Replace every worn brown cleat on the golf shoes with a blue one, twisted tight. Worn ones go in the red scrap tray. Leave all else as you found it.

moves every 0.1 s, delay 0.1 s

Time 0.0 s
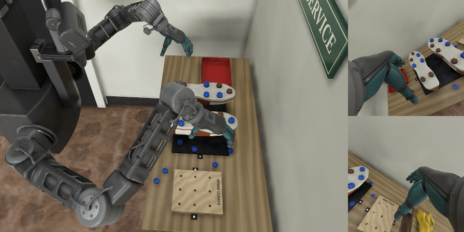C552 R521684374500600501600500493096t515488623i521606624m504606625r487607622e442682317 L493695486500600500400500508096t515512623i521394624m504394625r488393622e425693554

hold
Lm500502500
Li498500500m500519499r500511501
Li496500500m500544485r500542494
Li495500500m501555462r502563467
Lm502540457r503550448
Li498500500m502517469r502523456
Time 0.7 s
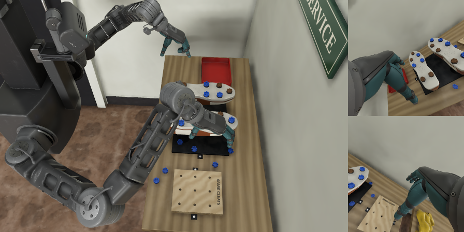C552 R521684374500600501600500493096t515488623i521606624m504606625r487607622e442682317 L493695486500600500400500508073t515512623i516395624m505452591r489457590e425693554

Lr501504479
Lm500501494r500500492
Lm500500496r500499496
Rm500498500 Lm500500497
Ri498500500m500481499r500489501
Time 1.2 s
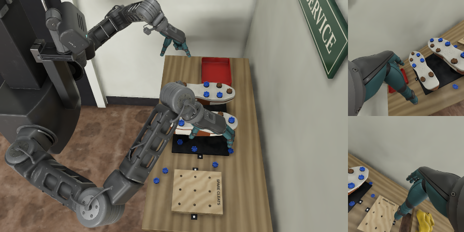C552 R521684374500600501600500493096t515488623i521606624m504606625r487607622e442682317 L493695486500600500400500508072t515512623i515394624m506456575r490460566e425693554

Ri496500500m500456485r500458494
Ri495500500m502445462r502437467
Rm502460456r503450448
Ri498500500r502478458
Rr501496480
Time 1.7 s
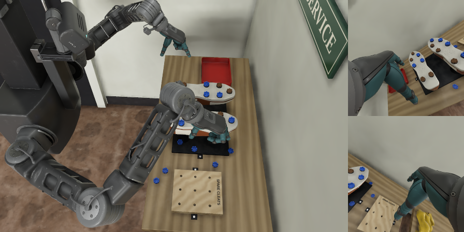C552 R521684374500600501600500493071t515488623i516604624m506544581r490540575e442682317 L493695486500600500400500508072t515512623i515394624m506456575r490460566e425693554

Rm500499494r500499493
Rt500501500i500499500m500500495r500501494
R498500505t500512501i500489501r500501496
R494500514t500514501i500488501
R489500526t500515501i500485501
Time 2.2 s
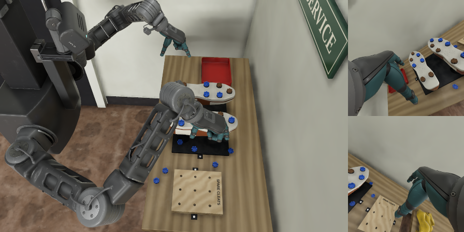C552 R520684376500600501600500493056t515498624i516595625m506544574r490540566e443682318 L493695486500600500400500508072t515512623i515394624m506456575r490460566e425693554

R486500535t500513500i500486500
R484500539t500513500i500487500
R485500538499500500500t500513500i500488500
R487500531t500511500i500493500
R491500522t500509499i500490499m500500499r500500499
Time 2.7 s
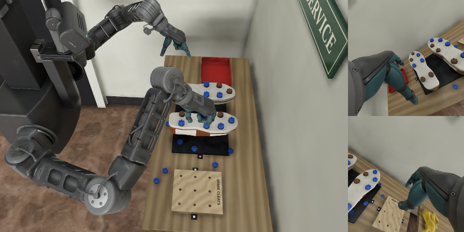C552 R513684394500600500600500493027t515517624i516576625m506544574r490540566e447681326 L493695486500600500400500508072t515512623i515394624m506456575r490460566e425693554

R495500512t500501500i500496500m501500500r500500499
R498500506t500499500i499500500r500500501
R499500502t501514497i501486497m500500499r500500499
Rt500501500i499500500m500500501r500500501
Rt500510498i501490498m500500499r500500498
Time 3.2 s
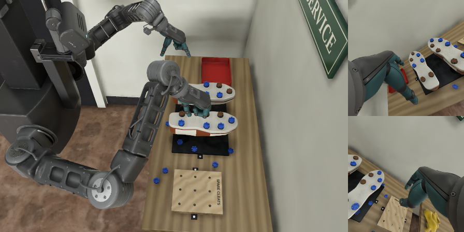C552 R511684397500600500600500493011t516528623i516565624m506543573r490540566e448680328 L493695486500600500400500508072t515512623i515394624m506456575r490460566e425693554

Rt499494501i499507501m500500501r500500501
hold
Rr500500501
R500497500t500497501i500503501e499494499 L500497500e500497500
R500492500e499489499 L500492500e500492500
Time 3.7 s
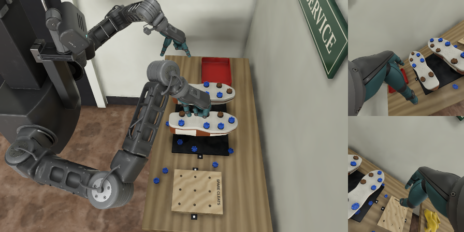C552 R511684397500600500600500493021t515522624i515572625m506543574r490540566e448680328 L493695486500600500400500508072t515512623i515394624m506456575r490460566e425693554

R500485500e499484499 L500486500e500486500
R501481500e500481500 L500481500e500482500
R500476500e500477501 L500476500e501478499
R500474500e500477502 L500474500e502477498
R500479500e500481501 L500479500e502481499
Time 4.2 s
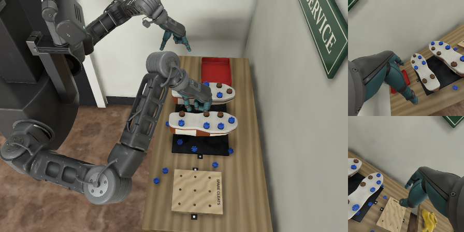C552 R511674397500600500600500493022t515521625i515573626m506543574r490540566e448670328 L493684486500600500400500508072t515512623i515394624m506456575r490460566e426684554

R500481500e500482500 L500481500e501482499
R500482500e500482500 L500482500e500482500
R500481500e500481500 L500481500e500482500
R500482500e500481500 L500482500e500481500
R500481500e500481500 L500481500e500481500
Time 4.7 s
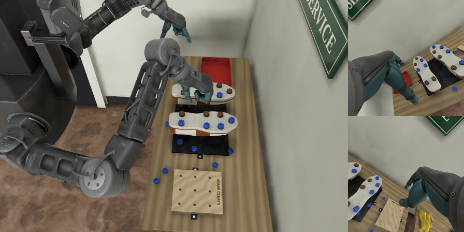C552 R511664397500600500600500493022t515521625i515573626m506543574r490540566e448660329 L493675486500600500400500508072t515512623i515394624m506456575r490460566e426675554

R500483500e500482500 L500482500e500482500
R500482500e500482500 L500482500e500482500
R500483500e500482499 L500483500e500482500
R500480500e500480500 L500480500e500480500
R500480500e500480500 L500480500e500480500
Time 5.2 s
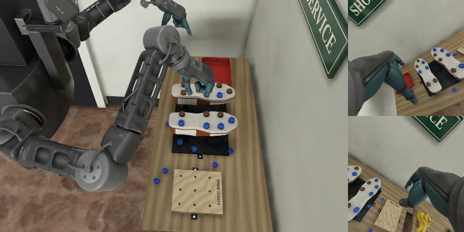C552 R511655397500600500600500493022t515521625i515573626m506543574r490540566e448651328 L493665486500600500400500508072t515512623i515394624m506456575r490460566e426665554

R500479500e500480500 L501480500e500480500
R500479500e500480500 L500479500e500479500
R500480500e500480500 L500479500e500479500
R500481500e500481500 L500481500e500481500
R500483500e500482499 L500483500e499482500
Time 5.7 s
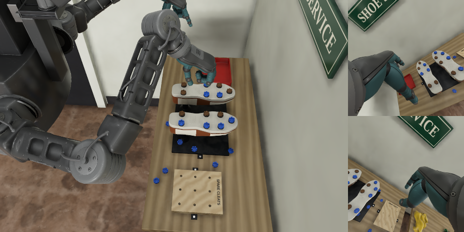C552 R511645397500600500600500493022t515521625i515573626m506543574r490540566e448641329 L493655486500600500400500508072t515512623i515394624m506456575r490460566e426655554

R500481500e500480499 L500481500e499480500
R500478500e500478500 L500478500e499477500
R500478500e500479500 L500479500e500478500
R500479500e500479500 L500479500e500479500
R500481500e500480499 L500481500e499479500
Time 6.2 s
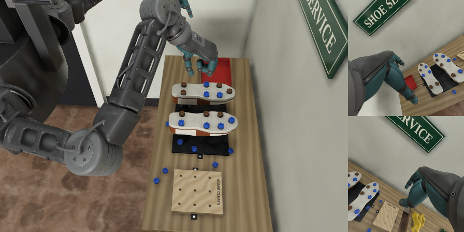C552 R511634397500600500600500493022t515521625i515573626m506543574r490540566e448630329 L493645486500600500400500508072t515512623i515394624m506456575r490460566e426644554

R500484500e500481498 L500484500e497480502
R500490500e500486499 L500490500e498486502
hold
hold
hold
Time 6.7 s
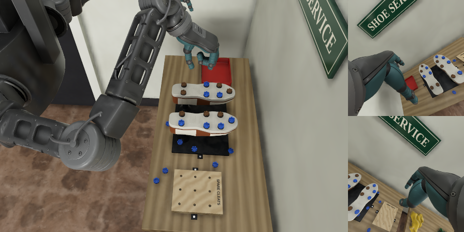C552 R511630397500600500600500493022t515521625i515573626m506543574r490540566e448625328 L493641486500600500400500508072t515512623i515394624m506456575r490460566e425639555

hold
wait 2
B503500504
B512500516
R501499500 B524500534
B537499551
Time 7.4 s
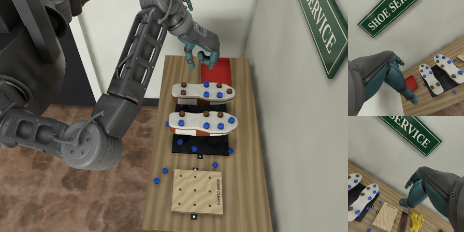C552 R514630401500600500600500495022t515521625i515573626m506543574r490540566e456625331 L494641489500600500400500505072t515512623i515394624m506456575r490460566e424639556

B546498564
B551496570
B551494570
B546492565
B537491554
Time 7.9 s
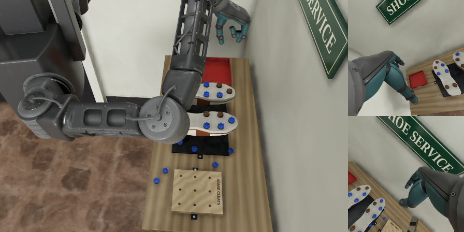C552 R540630432500600500598500518022t515521625i515573626m506543574r490540566e499625351 L500640513500600500401500483072t515512623i515394624m506456575r490460566e416639563

B526492539
B513496520
hold
hold
hold
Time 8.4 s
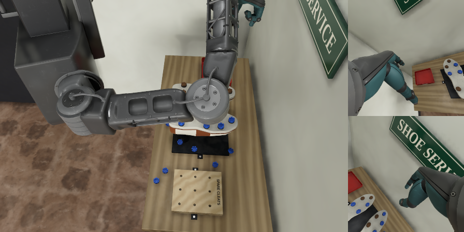C552 R547630445500600500596500527022t515521625i515573626m506543574r490540566e511625358 L500640522500600500404500473072t515512623i515394624m506456575r490460566e413639563

hold
hold
hold
R492503501499498500500 L501504493500504500500t500492502i500507502
R483509503499495499500 L502510486500509500500t500488501i500511501
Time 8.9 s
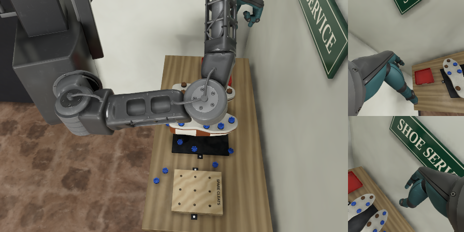C552 R547630445500600500596500527022t515521625i515573626m506543574r490540566e511625358 L500640522500600500403500474072t515512623i515395624m506456575r490460566e413639563

R473521504498491499500 L502520482500515500500t500488501i500513501
R467534505496487499500 L501528481500519500500t500489500i500512500
R463545506494482498500 L501534481500523500500t500489500i500512500
R462552507494479497500 L502536482500527500500t500489500i500512500
R463555506494476496500e500526486 L502537483500530500500t500489500i500512500
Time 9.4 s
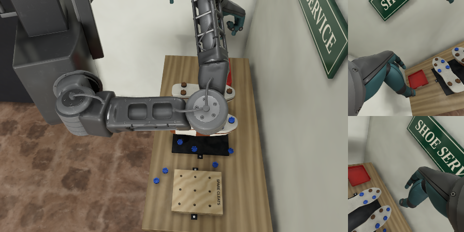C552 R532645447504600494588500548022t515521625i515573626m506543574r490540566e512635353 L501653513500600501400500505042t515493625i515416625m506456575r490460566e409644564

R464556506494474495500e498524485 L502537484500531500500t500490500i500510500e492504500
R466556506494474495500e497524486 L502536484499531500500t500491500i500505500e496511500
R466557505494474495500e497526488 L502535486499531500500t500499499i500504499
R467557505495474494500e496526489 L502534486499531500500t501486497i502518496m500500498r500500498
R467558505496475494500e495527491 L502533486500532500500t500497500i500504500m500500499r500500499
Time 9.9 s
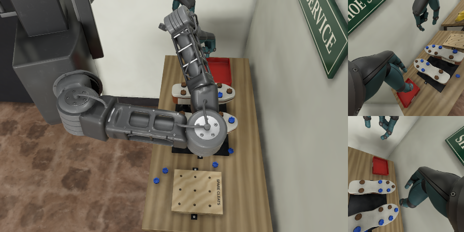C552 R515673449517598488559500581022t515521625i515573626m506543574r490540566e510647347 L502671505500600500417500556024t515481624i516428625m506456574r490460566e409650563

R467558505497477494500e494528494 L502533487500532500500t501484497i501513497m500500498r500500498
R467559505498480495500e494527495 L502534487500532500500t499504501i498491502m500500501r500500501
R468559505499484496500 L501534487500532500500
R469560504499489497500 L501534486500532500500
R469560505 L502534486500532499500
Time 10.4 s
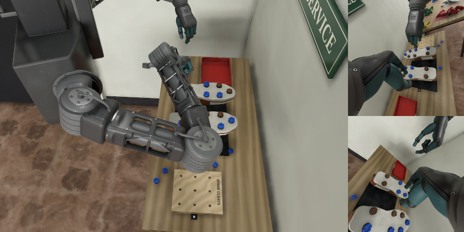C552 R499703452530595492527499596022t515521625i515573626m506543574r490540566e507662346 L502688498500600500459500591018t515476624i515430625m506456574r490460566e418658560

R469561505 L502535486500532499500i500499500
R471561505e488535511 L502536485500531500500
R473562504e487533510 L502536484501531500500
R477563503501500500500e484533508 L502537482500530500500
R482563502e482532505 L502537481500528500500
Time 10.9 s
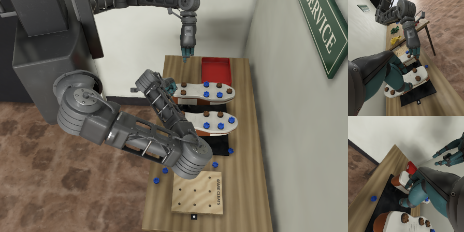C552 R484734454531595493524500597022t515521625i515573626m506543574r490540566e501680351 L503706490500600500513500599021t515478624i515428626m506456574r490460566e431668551

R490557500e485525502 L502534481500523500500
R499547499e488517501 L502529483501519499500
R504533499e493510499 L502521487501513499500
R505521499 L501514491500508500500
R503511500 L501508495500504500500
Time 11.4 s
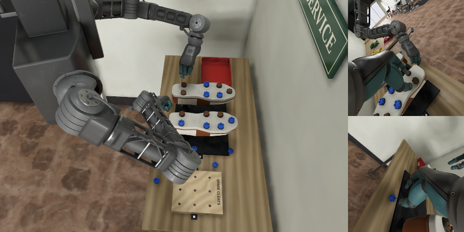C552 R481758454532595493524499597022t515521625i515573626m506543574r490540566e495688352 L504720482500600500545500589021t515478624i515428626m506456574r490460566e440674543

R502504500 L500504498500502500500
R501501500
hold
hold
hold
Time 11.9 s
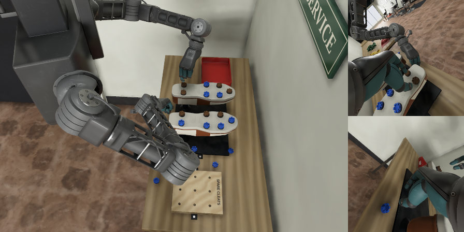C552 R481760454531595493524499597022t515521625i515573626m506543574r490540566e495688352 L504722481500600500548500588021t515478624i515428626m506456574r490460566e441674543

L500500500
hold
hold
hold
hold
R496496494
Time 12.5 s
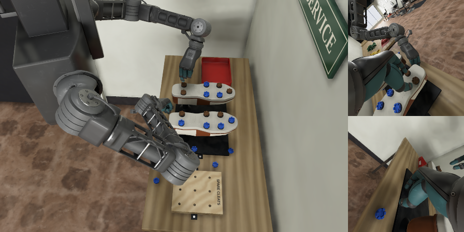C552 R481760454531595493524499597022t515521625i515573626m506543574r490540566e495688352 L504722481500600500548500588021t515478624i515428626m506456574r490460566e441674543

R491494487
R485493480501503502500
R483494477502506503500
R484496476502509504500
R487500478502511504500
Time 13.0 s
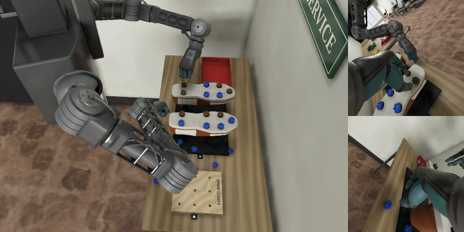C552 R475757444528596493531498595022t515521625i515573626m506543574r490540566e492689343 L504722481500600500548500588021t515478624i515428626m506456574r490460566e441674543

R493506485502509503500e492504488
R498509492502506502500
R501508497501503501500
R501504499
hold
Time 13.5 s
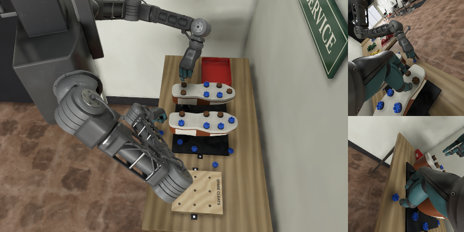C552 R473760440524597493540497592022t515521625i515573626m506543574r490540566e489691340 L504722481500600500548500588021t515478624i515428626m506456574r490460566e441674543

hold
R501507501 L498507500
R501515500499501501500 L497514500
R501521500 L495519500
R502521500499500501500t500506500i500494500 L496519501t500495500i500506500
R503519499 L497518501
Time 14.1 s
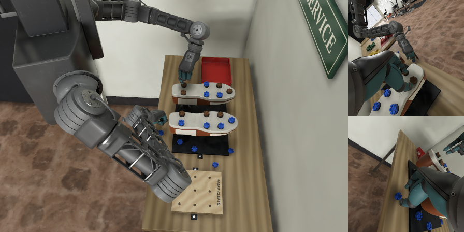C552 R473766440523597492541498591021t515521625i515573626m506543574r490540566e487693341 L503727481500600500548500588021t515478624i515428626m506456574r490460566e439676542

R503515499t500506500i500494500 L499515500i500506500
R502510499t500505500i500494500 L500510499t500496500i500506500
R502506500t500505500i500494500e502499502 L500507500i500506500
R501503500t500500499i500498500 Lt500501500i500504500
Rt501508497i501491497m500500499r500500499 Lt500494498i501508497m500500499r500500499
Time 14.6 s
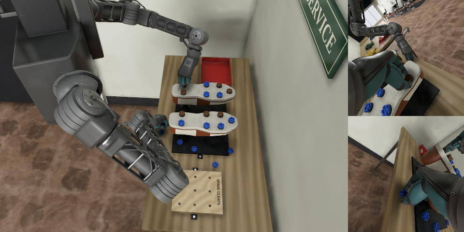C552 R475772440522597492540499591011t515528625i515565626m506543574r490540566e487694341 L502733481500600500548500588012t515473624i515436626m506456574r490460566e439678542

Rt502516495i503484494m500500497r500500497 Lt502485496i503516494m500500497r500500497
Rt502522493i503479492 Lt502479494i504521492
Ri503481493m500500497r500500497 Lm500500497r500500497
Rm500500497r500500497 Lm500500497r500500497
Rm500500497 Li503521492m500500497
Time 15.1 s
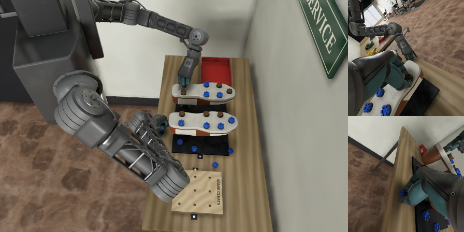C552 R475772439522597492540499591009t515529624i515563625m507544571r490540563e487694341 L503733481500600500548500588010t516471624i516437625m506456571r490460562e439678542

Rm500500497r500500497 Lm500500497r500500497
hold
R499500501t503521493m500500497r500501497 Lm500500497r500499497
hold
Rm500500497r500501498 Lm500500497r500499498
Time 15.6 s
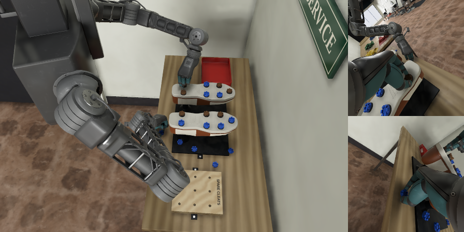C552 R475772439522597492540499591009t515529624i515563625m507544566r490541558e487694341 L502733481500600500548500588010t515471624i516437625m507456566r490459558e439678542

hold
hold
Rm500501498r500501499 L500500501500492500500m500499498r500499499e495497506
L500500501500483500500
L500500501500477500500
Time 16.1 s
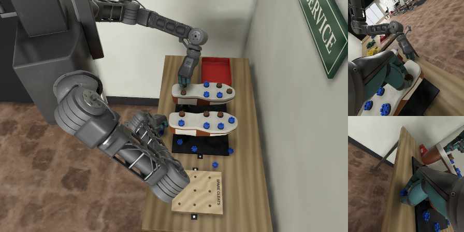C552 R474772440522597492540499591009t515529624i515563625m507545563r490542556e487694341 L502733481500600500538500592010t514471624i516437625m507455563r490458556e437677544

L500500500500475500500
L501500500500473500500
L501499500500472500500t507481494r500499500
L502500501500467500500
L502499501500460499500t511480494
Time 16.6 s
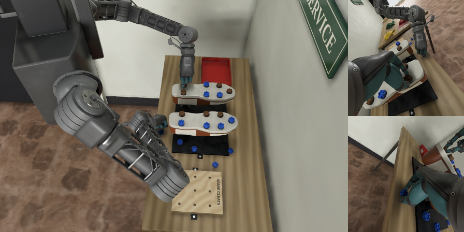C552 R474772440522597492540499591009t515529624i515563625m507545562r490542556e487694341 L502733481499600500491500600009t509471623i517438625m507455562r490457556e426678549

L501500501501454499500
L501500501501450499500e467511504
L500500500500448500500e465530491
L499501499500446499500e464548475
R499498500 L499501499500447499500e471551466
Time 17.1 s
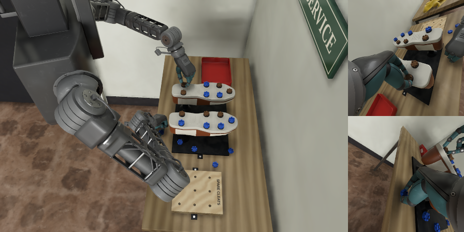C552 R475772440522597492540499591009t515529624i515563625m507545562r490542556e487694341 L503733481500600500419500559010t516472624i516438625m507455562r490456556e410687548

R498493500 L499501500500450499500t503480493i502519493
R497486500500497500500 L499500500500458500500
R495478502500493500500 L500499500501468500500
R495469504500486500500 L500497499501480500500
R494461506499478500500e522471497 L500493499501491500500
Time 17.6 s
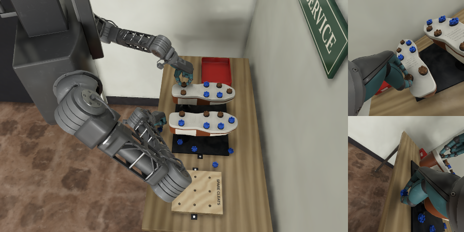C552 R472764441523597494531499595009t515529624i515563625m507545562r490542556e490690340 L503732481500600500400500498010t517471624i515438625m507455562r490456556e406701535

R496457509499472500500e529461501 L504489504
R498455514499467501500e533452506 L513488512500501500500
R503456518499464501500e535443513 L523494522500503500500
R508458522499463501500e536432523 L533504530500504500500
R512465523500466501500e531427532 L536512533500504500500
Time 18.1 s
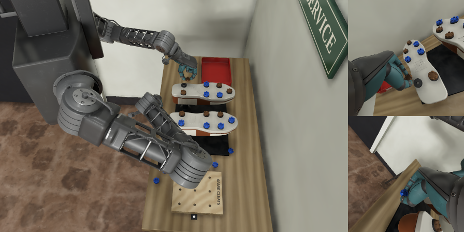C552 R473742448523597506476500597009t515529624i515563625m507545562r490542556e506665345 L511730489500600500400500499010t517471624i515438625m507455562r490456556e411699537

R515473523500471501500e523428537 L534515532500504500500t501480494
R516479522499475501500 L530517528500504500500
R515483520499480501500 L525517524500504500500
R515486517499487501500 L520514519500503499500
R513491513499493501500e494455537 L516511515500503499500
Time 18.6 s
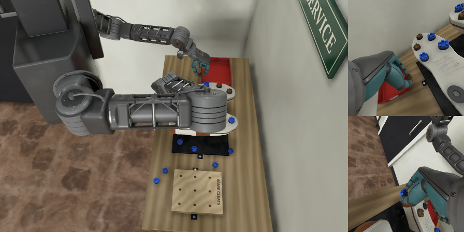C552 R481731459518597514440500580009t515529624i515563625m507545562r490542556e512630366 L526737502500600500400500506010t517472624i515438625m507455562r490456556e417697538

R512492513500495501500e495478522 L514510513
R511492513500495501500e500504503 L514510513500502500500
R512492513500494501500e504520490 L514510513500502500500
R515491516500495501500e504528491 L518513517500503500500t500480493
R527487528500497500500 L528522527500504500500
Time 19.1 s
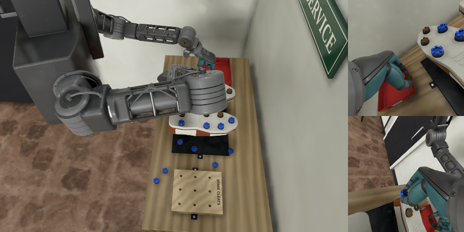C552 R488727466516597515434499575009t515529624i515563625m507545562r490542556e512630369 L533743509500600500401500510010t516471624i515438625m507455562r490456556e422696537

R534485536 L535529533500505500500
R534488537 L532530531500504499500
R526495529 L523528521500503499500
R517501520 L511524511
R510503512 L505516505500501500500
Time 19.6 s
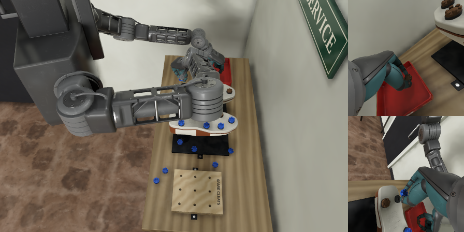C552 R502723482516598515433500574009t515529624i515563625m507545562r490542556e512641376 L547757521500600500401500516010t515471624i515438625m507455562r490456556e434695531

R505503506 L501509502
hold
R500501501 L500501499
R500501500
hold
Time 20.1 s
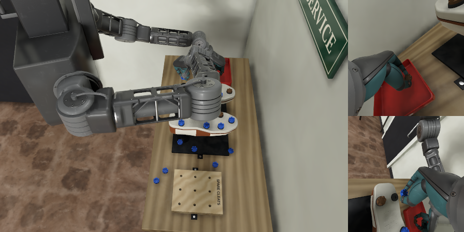C552 R503723483517597515433500574009t515529624i515563625m507545562r490542556e512642377 L547759522500600500401500517010t515471624i515438625m507455562r490456556e435695530

hold
hold
hold
R501500499e500497500
hold
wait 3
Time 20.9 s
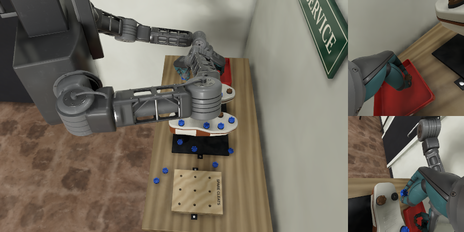C552 R503724483517597515433500574009t515529624i515563625m507545562r490542556e512642377 L547759522500600500401500517010t515471624i515438625m507455562r490456556e435695530

hold
R500506499502500501500 L500506500
R500513498505500501500 L500512500
R500519497506500501500 L499517500
R500519498507500501500 L499518500
R501516499 L499516501
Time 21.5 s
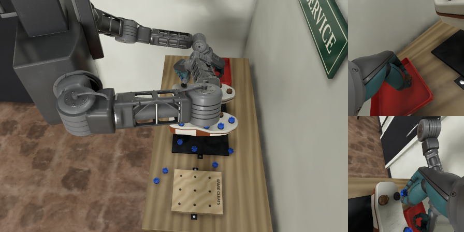C552 R503729482515597521433495574009t515529624i515563625m507545562r490542556e511649373 L547764522500600500401500517010t515471624i515438625m507455562r490456556e436696528

R501513499 L500513500
R500508500 L500508500
R499506500 L500505500
Re498510497 L500502500
R500501500e496521493 Lt503480494
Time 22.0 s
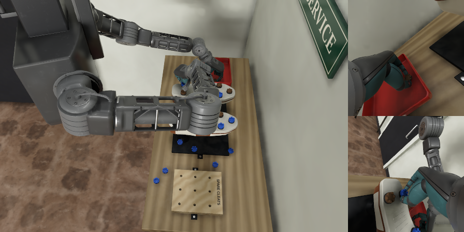C552 R503734482515596524433492574009t515529624i515563625m507545562r490542556e511654372 L547769522500600500401500517010t514471624i515438625m507455562r490456556e436696526

Re494529490
R501500499e492532489
Re490534490
R501500499500500499500e488534492
Re486535494
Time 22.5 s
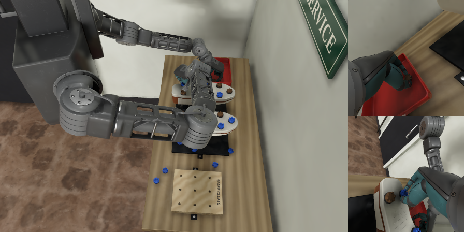C552 R503734483515596524433492574009t515530624i515563625m507545562r490542556e506670368 L547769522500600500401500517010t515471624i515438625m507455562r490456556e436696526

R502499499e483535496
Re481534498
Re480533500
R502500499e480530502 Lt502484495i502515495
R502501499500501499500e486520501 Lt501495499i501505499
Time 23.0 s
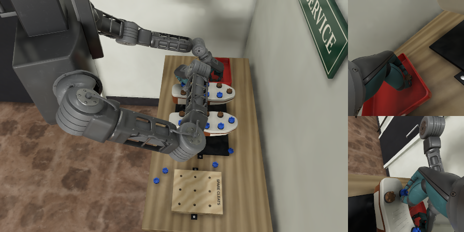C552 R503734483515596524433492573008t515531624i515564625m507545562r490542556e497687368 L547769522500600500401500517010t515471624i515438625m507455562r490456556e436696526

R502501499500504499500t501519494i503479492r500501500 Lt500501500i500499500
R502501500500516499500 Lt500503500i500497500
R502500501500530500500 Lt500505500i500495500
R502500502500541500500 Lt500505500i500493500m500501505r500502504
R504499503500545500500 L501499500t500503500i500495500m500502507r500503506
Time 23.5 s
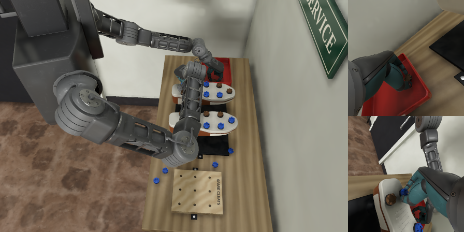C552 R502734482521596518455493589008t515531624i515565625m507545562r490543556e493692364 L546769522500600500401500517017t515476624i515433625m507455562r490457556e437696526

R505499503501547499500e474527506 L501497500t500502500i500496500m500502508r500503507
R505499503501550499500 L502495500m500500506r500501505
R506500503501555499500 L502493500m500499505r500500504
R507500503500559498500 L503487501
R507501502500561498500e465514551 L502482501
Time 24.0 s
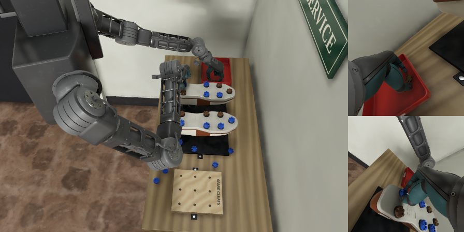C552 R502734483526596497537493593009t515530624i515563625m507545562r490543556e477705375 L546767521500600500401500517021t515478624i515428625m507457573r490460565e436696527

R507501501500556498500e482499549 L502479501
R507501499500548498500t504521493i503482494e500486543 L503479499
R505501499500539498500e508481536 L503483497
R504502501500533499500t507522493i503485495e508480533 L501488499
R504501503500528499500e508479530 L500494500
